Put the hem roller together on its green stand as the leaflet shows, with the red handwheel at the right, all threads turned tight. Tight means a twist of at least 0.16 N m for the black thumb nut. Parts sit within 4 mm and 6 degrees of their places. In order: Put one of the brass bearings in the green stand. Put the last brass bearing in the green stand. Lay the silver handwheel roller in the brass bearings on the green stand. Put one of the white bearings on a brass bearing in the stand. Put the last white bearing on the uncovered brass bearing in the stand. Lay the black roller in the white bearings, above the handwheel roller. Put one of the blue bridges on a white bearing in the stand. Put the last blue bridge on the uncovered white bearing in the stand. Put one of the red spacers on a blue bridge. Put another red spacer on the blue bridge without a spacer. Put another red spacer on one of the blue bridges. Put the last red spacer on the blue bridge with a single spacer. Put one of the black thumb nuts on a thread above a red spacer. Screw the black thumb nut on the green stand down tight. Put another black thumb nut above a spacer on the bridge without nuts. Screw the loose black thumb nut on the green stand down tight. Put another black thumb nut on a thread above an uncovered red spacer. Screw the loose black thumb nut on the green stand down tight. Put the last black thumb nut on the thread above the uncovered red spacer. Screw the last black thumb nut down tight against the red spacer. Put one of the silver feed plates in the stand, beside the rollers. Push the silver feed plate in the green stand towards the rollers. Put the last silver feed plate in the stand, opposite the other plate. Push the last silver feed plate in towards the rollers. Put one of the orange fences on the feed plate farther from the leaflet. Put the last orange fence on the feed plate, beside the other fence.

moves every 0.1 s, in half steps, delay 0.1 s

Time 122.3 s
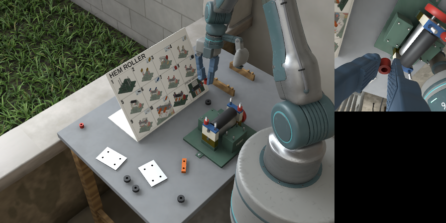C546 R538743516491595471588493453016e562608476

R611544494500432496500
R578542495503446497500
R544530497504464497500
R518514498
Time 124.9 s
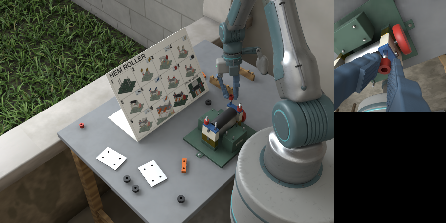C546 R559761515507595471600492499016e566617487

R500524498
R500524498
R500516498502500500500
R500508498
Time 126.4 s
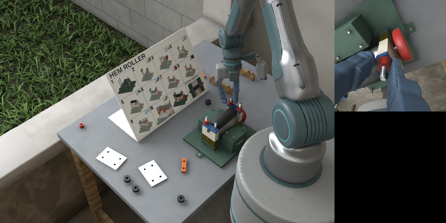C546 R559767515508595471600492499024e566622491

R480418495
R455436490500500500506
R415470488
R385504484
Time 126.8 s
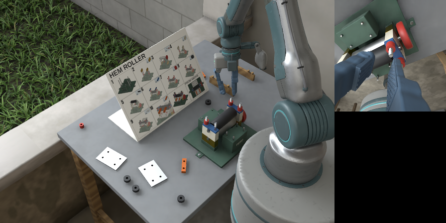C546 R555753515507596472600492499024e565613482

R375534483
R385546484
R417550486
R449546491
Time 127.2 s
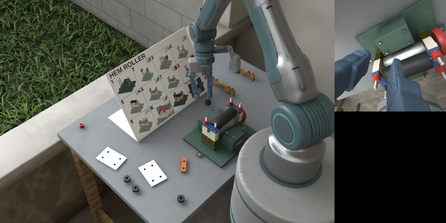C546 R531758512508595471600491499030e551618482

R478530495
hold
hold
hold
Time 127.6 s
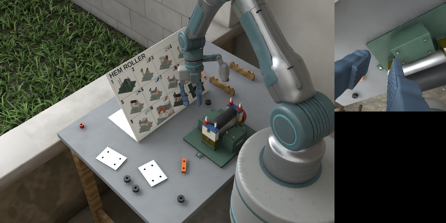C546 R524765511508595471600491499030e545623484

R500498498500500500500
B501500500
B509501500
B523503500
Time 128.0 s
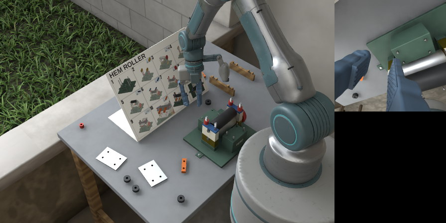C546 R524765511508595471600492499030e545624485

B537504500
B543504500
B540504500
B528503499
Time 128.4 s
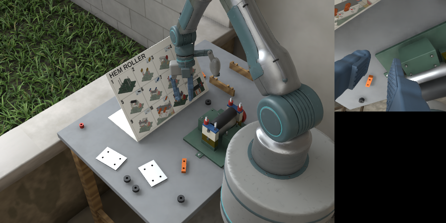C546 R515765521508595471600492499030e536624494

B513501499
hold
hold
hold
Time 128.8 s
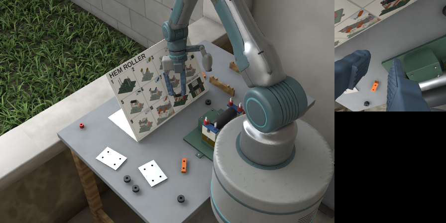C546 R511764526508595471600492499030e531623499

hold
hold
hold
R498496492500504500500
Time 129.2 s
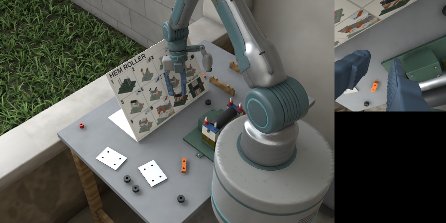C546 R510765526508595471600492499030e531624499

R480494469504522500500
R456488443508542499500
R430482420510562499500
R412480410512576498500
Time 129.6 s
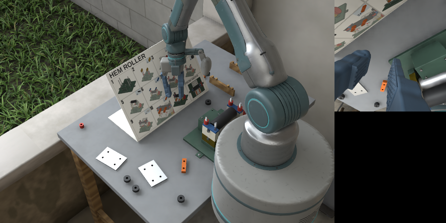C546 R506764520504596473598492483030e530621496

R400480411511582496500
R392478421511582495500
R385478432510582493500
R376480444507584493500
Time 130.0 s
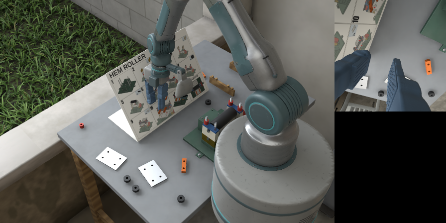C546 R486760503494598482574492433030e522613481

R372484460506584492500
R370488472505582491500
R367492490503582491500
R367498503502582490500
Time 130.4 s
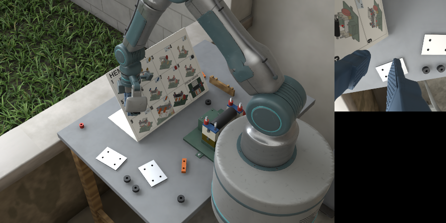C546 R460757494493599492522494403030e510615469

R371506521501574490500
R375514534499562492500
R381526545499538496500
R390540554
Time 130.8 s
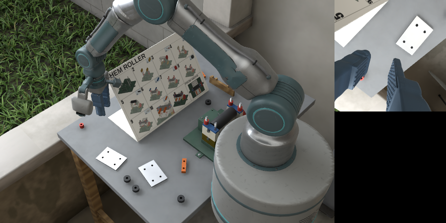C546 R433758497499600495469495405030e496629468

R405556558501502504500
R420568557502500504500
R438584550
R457594542
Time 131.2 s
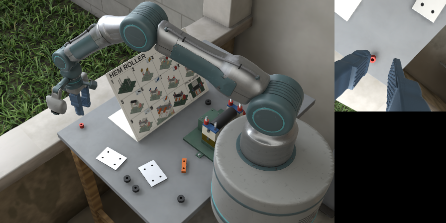C546 R411769508499600495462495408030e484655474

R479586526
R493564514
R500534504
hold
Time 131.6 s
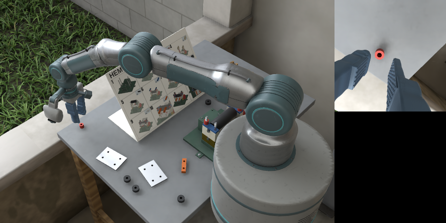C546 R405786513499600495462495407030e481679477

R503498501
hold
R504502500
R508518503
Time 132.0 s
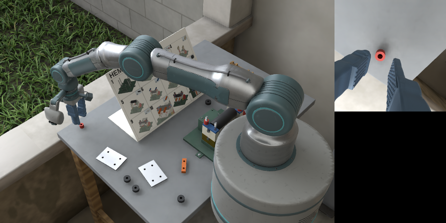C546 R404788514498600495463495407030e481681477

R510536504
R509540505
R506534504
R505524502
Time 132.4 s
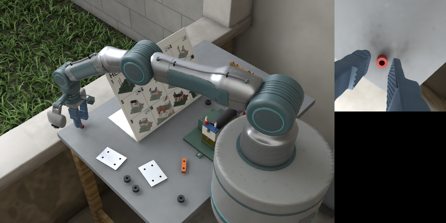C546 R405795515498600495463495407030e481687477

R507516501
R504508500
R504502500
hold
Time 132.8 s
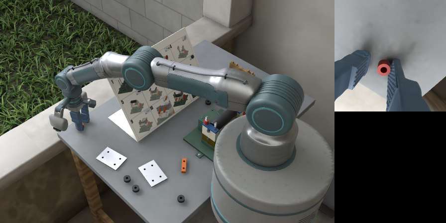C546 R405799515498600495463495407030e482692478

R504498498500500500470
hold
hold
hold
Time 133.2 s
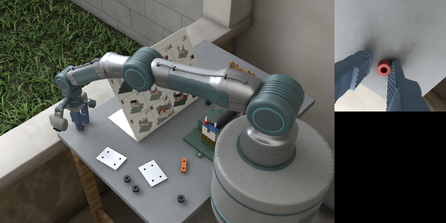C546 R405799515498600495463495407019e482692478

hold
hold
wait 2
R505462496501508502500
R508424488501518502500
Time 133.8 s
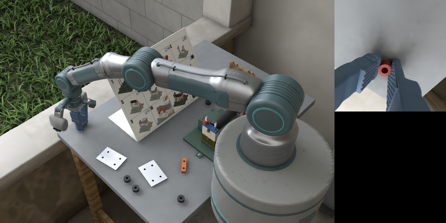C546 R406799515498600495462495408016e482692478

R514388472501528502500
R525380455497536499500
R533374445497540499500
R542376444497542499500
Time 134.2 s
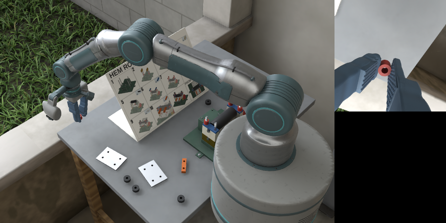C546 R408777509496600496443494418016e482665475

R553378451497542500500
R562380461497542500500
R572382477497540500500
R580386493498540499500
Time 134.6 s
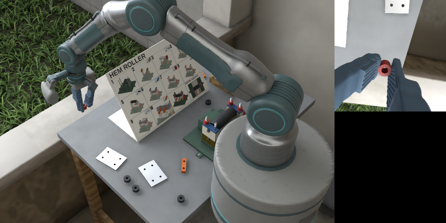C546 R419753500493600497421492439016e491635468

R586398514498540499500
R582416531498538499500
R567446536498530499500
R549474534500520500500
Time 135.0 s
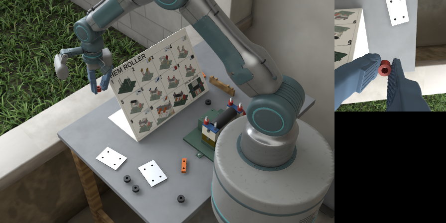C546 R436734503491600498408491462016e507615465

R527494520501510498500
hold
hold
R503496499
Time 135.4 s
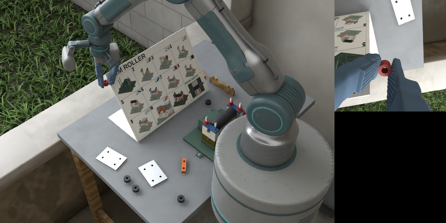C546 R440733507492600498405492469016e511612467

hold
hold
R506498502
R508496502
